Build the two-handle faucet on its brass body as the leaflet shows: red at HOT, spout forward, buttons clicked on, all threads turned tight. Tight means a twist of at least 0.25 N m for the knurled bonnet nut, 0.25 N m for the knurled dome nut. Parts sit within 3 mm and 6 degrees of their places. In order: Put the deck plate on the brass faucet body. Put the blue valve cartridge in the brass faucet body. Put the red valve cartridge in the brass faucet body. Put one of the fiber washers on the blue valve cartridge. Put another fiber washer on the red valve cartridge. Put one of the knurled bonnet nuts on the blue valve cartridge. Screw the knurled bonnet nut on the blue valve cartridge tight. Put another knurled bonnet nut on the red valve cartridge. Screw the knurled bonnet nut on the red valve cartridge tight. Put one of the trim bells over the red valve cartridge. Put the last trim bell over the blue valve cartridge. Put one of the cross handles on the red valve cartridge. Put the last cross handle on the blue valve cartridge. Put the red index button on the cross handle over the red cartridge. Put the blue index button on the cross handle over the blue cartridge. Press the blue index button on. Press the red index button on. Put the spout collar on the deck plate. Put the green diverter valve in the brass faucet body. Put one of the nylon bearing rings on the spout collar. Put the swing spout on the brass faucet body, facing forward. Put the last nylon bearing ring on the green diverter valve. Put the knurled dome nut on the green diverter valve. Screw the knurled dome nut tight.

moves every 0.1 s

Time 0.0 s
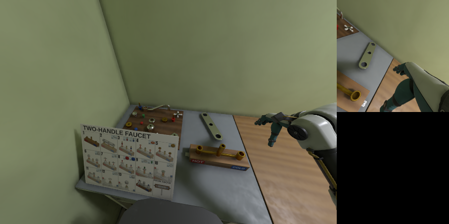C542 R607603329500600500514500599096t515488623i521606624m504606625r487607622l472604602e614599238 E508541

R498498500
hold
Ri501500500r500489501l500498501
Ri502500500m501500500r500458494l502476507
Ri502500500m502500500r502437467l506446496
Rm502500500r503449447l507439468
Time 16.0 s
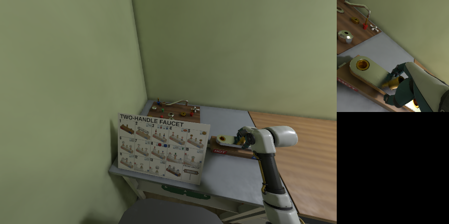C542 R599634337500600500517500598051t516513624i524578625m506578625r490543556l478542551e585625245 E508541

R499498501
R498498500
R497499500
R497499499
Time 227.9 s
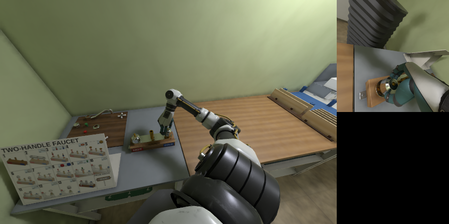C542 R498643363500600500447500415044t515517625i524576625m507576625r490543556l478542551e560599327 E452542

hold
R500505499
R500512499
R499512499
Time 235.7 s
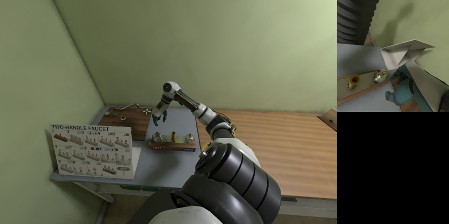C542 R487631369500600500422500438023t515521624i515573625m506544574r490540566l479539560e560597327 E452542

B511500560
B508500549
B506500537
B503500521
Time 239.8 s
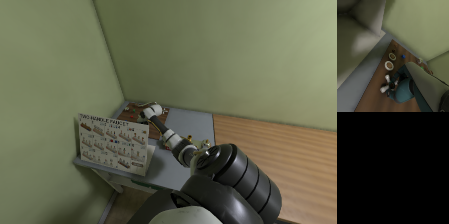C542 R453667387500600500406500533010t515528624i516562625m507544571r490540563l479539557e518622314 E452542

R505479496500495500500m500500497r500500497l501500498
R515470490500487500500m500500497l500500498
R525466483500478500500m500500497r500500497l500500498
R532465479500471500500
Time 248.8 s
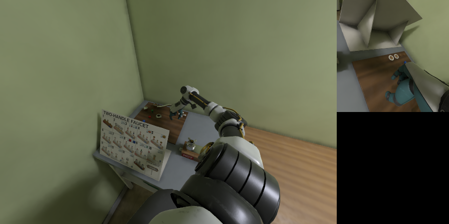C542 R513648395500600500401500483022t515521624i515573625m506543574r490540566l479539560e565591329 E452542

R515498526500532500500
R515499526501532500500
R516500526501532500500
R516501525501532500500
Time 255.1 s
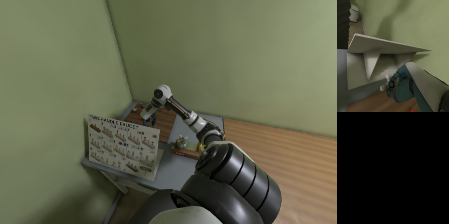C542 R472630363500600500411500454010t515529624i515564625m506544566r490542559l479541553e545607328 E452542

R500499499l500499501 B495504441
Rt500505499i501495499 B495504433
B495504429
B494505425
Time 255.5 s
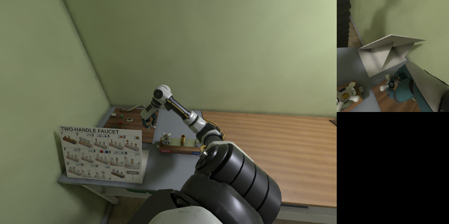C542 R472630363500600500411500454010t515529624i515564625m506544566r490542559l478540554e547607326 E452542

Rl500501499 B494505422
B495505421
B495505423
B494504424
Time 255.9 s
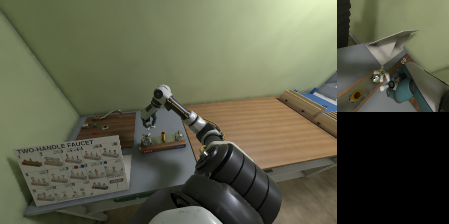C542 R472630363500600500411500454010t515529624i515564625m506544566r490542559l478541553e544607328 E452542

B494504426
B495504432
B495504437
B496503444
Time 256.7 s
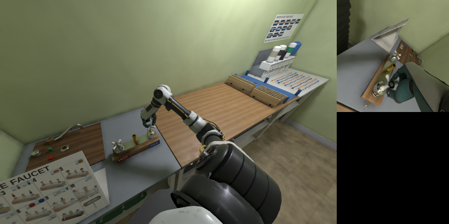C542 R472630363500600500411500454010t515529624i515564625m506544566r490542559l478541553e546607327 E452542

B499500491
hold
hold
hold
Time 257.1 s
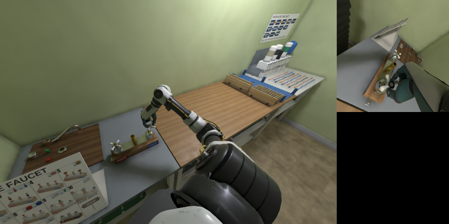C542 R472630363500600500411500454010t515529624i515564625m506544566r490542559l478541553e547607326 E452542

hold
hold
hold
R496501498500499500500
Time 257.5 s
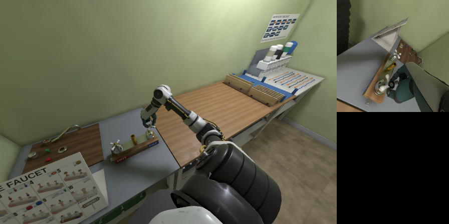C542 R472630363500600500412500453010t515529624i515564625m506544566r490542559l478541553e547607326 E452542

R492504498500497500500
R491505498
R494505498
R497503498500499500500
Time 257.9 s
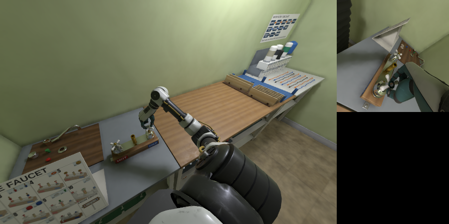C542 R469633362500600500413500451010t515529624i515564625m506544566r490542559l478541553e542610325 E452542

hold
hold
hold
hold
R500500498501501500500
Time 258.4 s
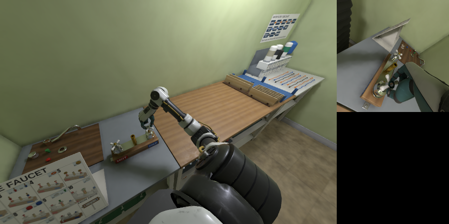C542 R469633363500600500413500451010t515529624i515564625m506544566r490542559l478541553e541611325 E452542

R500502499
R500503499
R499503498
R499504498
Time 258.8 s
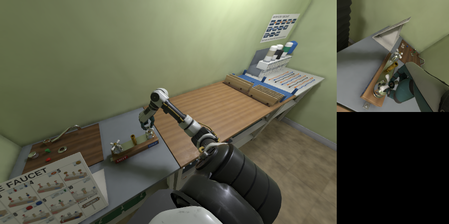C542 R469635362500600500413500451010t515529624i515564625m506544566r490542559l478541553e541612324 E452542

R500504499
hold
hold
hold
R499504499
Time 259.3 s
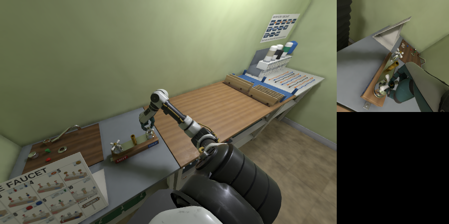C542 R469636362500600500413500451010t515529624i515564625m506544566r490542559l478541553e541612323 E452542

R499509499
R500510498
R500507498t500504499i500496499
R500503499t500501500i500499500
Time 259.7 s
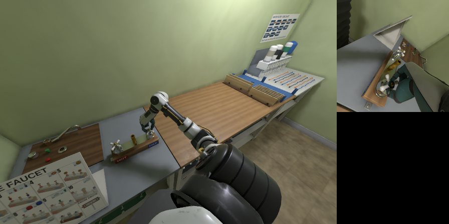C542 R469641362500600500413500451010t515529624i515564625m506544566r490542559l478541553e541614322 E452542

Rt500499500i500501500
Rt500497500i500503500
Rt500495500i500505500
Rt500494500i500506500m500500502r500500502l500500502
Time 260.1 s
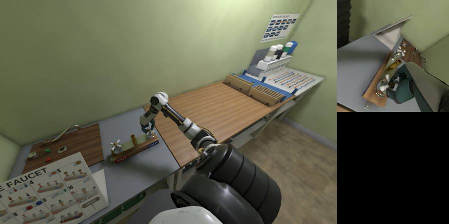C542 R469641363500600500413500451015t515526624i515567626m506544566r490542559l478541553e541614322 E452542

Rt500496500m500501503r500500503l500500503
Rm500500506r500501503l501498505
Rr500500502l501498503
Rm500500502r500500502l501499503
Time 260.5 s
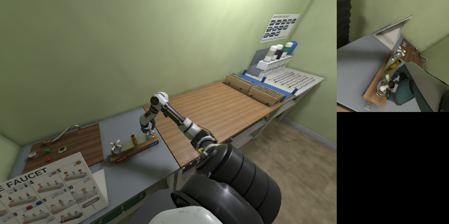C542 R469641363500600500413500451021t515522624i515572626m506544572r490542563l479539558e541614322 E452542

Rm500500502
Rr499500502
Rr500499501l500500501
R499497499m500499501r500499501
R499489498r500499501
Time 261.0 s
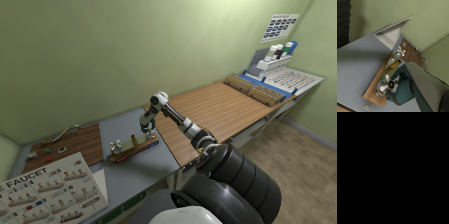C542 R469640363500600500413500451021t515522624i515572626m506544574r490541565l479539560e541614322 E452542

R500481499500501500500t500501500i499499500r500499501
R504479504500504500500t500506499i500494499m500500499r500499500l500500499
R508482509500509500500t500501500i500499500m499500500r500500501l501500500
R515490518500516500500t500501500m500500501l501500500
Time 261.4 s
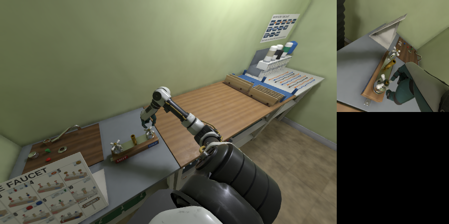C542 R471633366500600500408500460016t515525624i515569625m506543574r490540566l479539559e545609325 E452542

R521497525500522500500i500501500m500500501l500500501
R525503529500526500500
R526507531500527501500
R525510530501526501500
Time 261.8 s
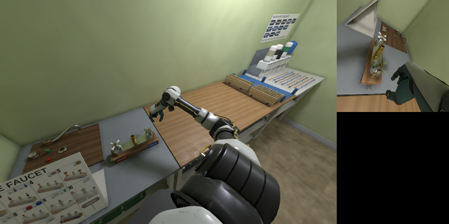C542 R482635379500600500400500499017t515524624i515569625m506543574r490541566l479539560e560599326 E452542

R522512527501523500500l500500499
R515512518501516500500
R508511510500510500500
R503506504500505499500
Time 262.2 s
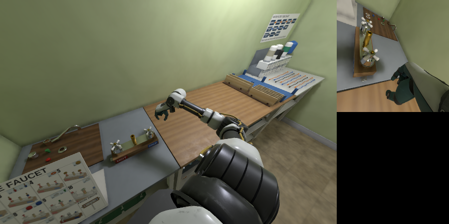C542 R488641387500600500402500521017t515524624i515569625m506543574r490541566l478539559e566595325 E452542

hold
R500499499501500500500
hold
hold
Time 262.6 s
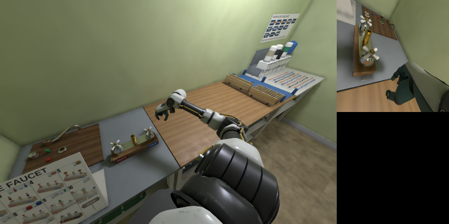C542 R489641387500600500402500521017t515524624i515569625m506543574r490541566l478539559e567596325 E452542

R499498499
B500500505
B501500515
B502500526
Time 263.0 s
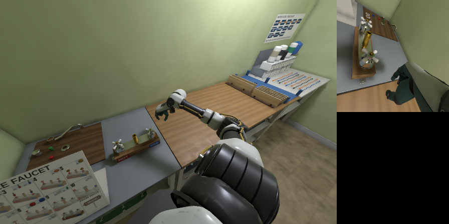C542 R488641387500600501402500521017t515524624i515569625m506543574r490541566l478539559e567596325 E452542

B502500536
B502500545
B503500553
B504500561
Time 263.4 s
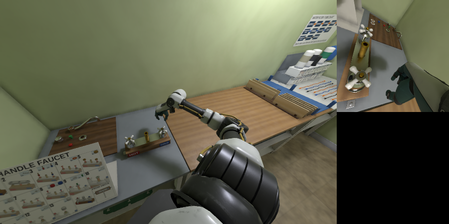C542 R488641387500600501402500521017t515524624i515569625m506543574r490541566l478539559e569596323 E452542

B504500568
B504500572
B504500576
B504500578
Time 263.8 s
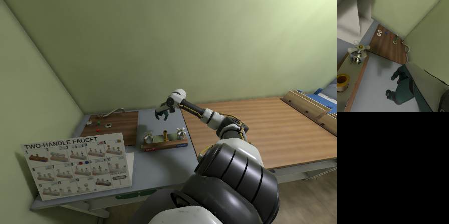C542 R488641387500600500402500521017t515524624i515569625m506543574r490541566l478539559e569596322 E452542

B504501578
B504501578
B504500576
B504500571
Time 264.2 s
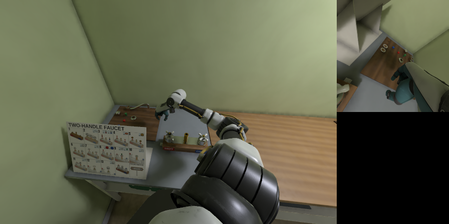C542 R488641387500600500402500521017t515524624i515569625m506543574r490541566l478539559e566596325 E452542

B504500565
B503500560
B503500553
B503500543
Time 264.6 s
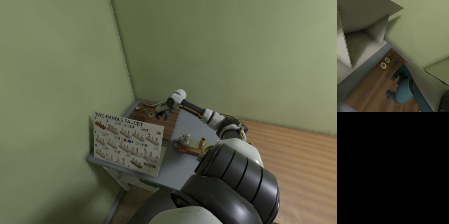C542 R488641387500600500402500521017t515524624i515569625m506543574r490541566l478539559e568596323 E452542

B502500534
B501500524
B500500514
B502499508
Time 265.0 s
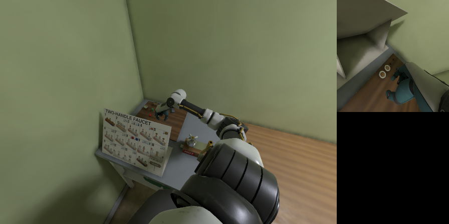C542 R489641387500600500402500521017t515524624i515569625m506543574r490541566l478539559e567596325 E452542

B509496515
B518491532
B526487548
B531485555
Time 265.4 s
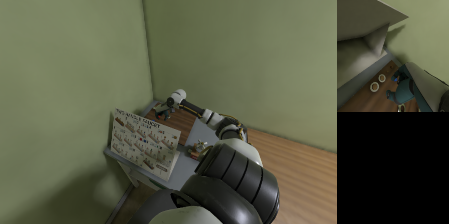C542 R488641388500600501402499521017t515524624i515569625m506543574r490541566l478539559e567596323 E452542

B529486552
B523489542
B513494523
hold
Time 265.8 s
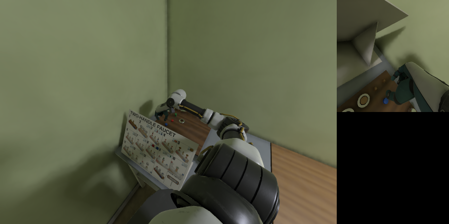C543 R489642385500600500402500521017t515524624i515569625m506543574r490541566l478539559e568595321 E452542

hold
hold
hold
hold
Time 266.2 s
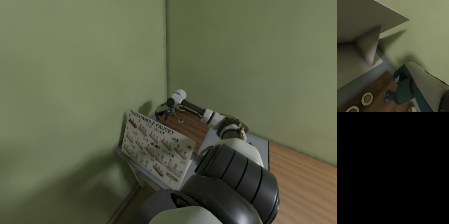C542 R488641387500600501402500521017t515524624i515569625m506543574r490541566l478539559e566596326 E452542

hold
hold
hold
hold
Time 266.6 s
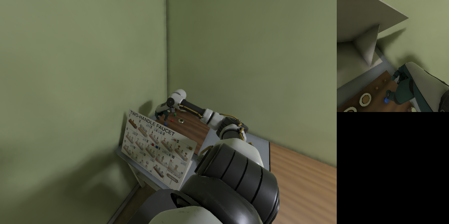C542 R488641387500600500402500521017t515524624i515569625m506543574r490541566l478539559e566596325 E452542

hold
R504496504500504500500
R508495511500510500500
R515501519500517500500
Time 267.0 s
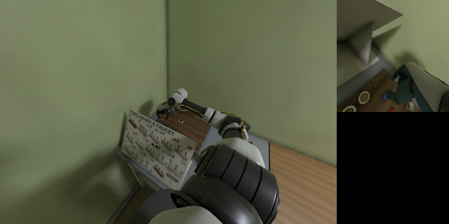C542 R490640390500600500404500528017t515524624i515569625m506543574r490541566l478539559e568594325 E452542

R521509525500523500500
R524515529500526500500
R525519530500527500500
R524522529500526500500
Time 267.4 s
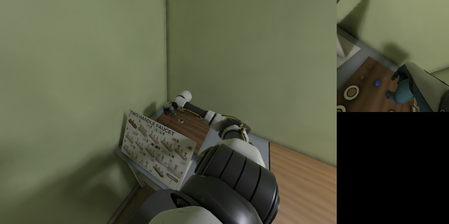C542 R500647402500600500421500561017t515524624i515569625m506543574r490541566l478539559e568596324 E452542

R521523526501524500500
R513521517501517500500
R506516508501508499500
R502509502500503499500
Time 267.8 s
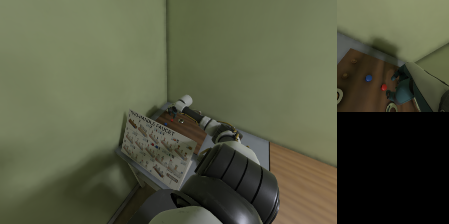C542 R507657410500600500439500579017t515524624i515569625m506543574r490541566l478539559e562604321 E452542

hold
hold
hold
hold
R499506499501500500500
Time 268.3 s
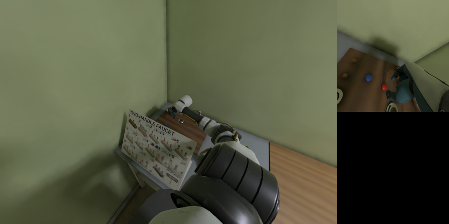C542 R507657411500600500439500580017t515524624i515569625m506543574r490541566l478539559e562604321 E452542

R499514499
R499517499
R499516499
R499513499
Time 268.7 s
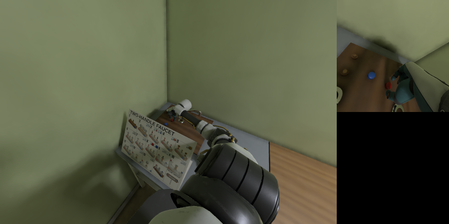C542 R507665410500600500440500580017t515524624i515569625m506543574r490541566l478539559e558608320 E452542

R500509499t500505500i499496500
R500504499
Ri500496500
Rt500504500i500495500
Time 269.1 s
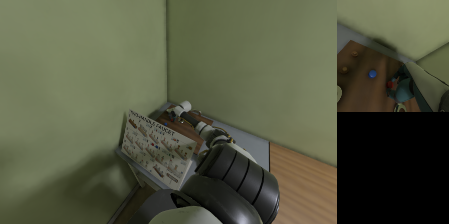C542 R507668411500600500440500580010t515529624i515566625m506543574r490541566l478539559e557610319 E452542

Rt500504500
Rt500503499i500497499m500500499r500500499
Rt501507498i501493498m500500497r500500497l501500498
Rt501508497i502491497
R499497498t501509498m500500497r500500497l501501497
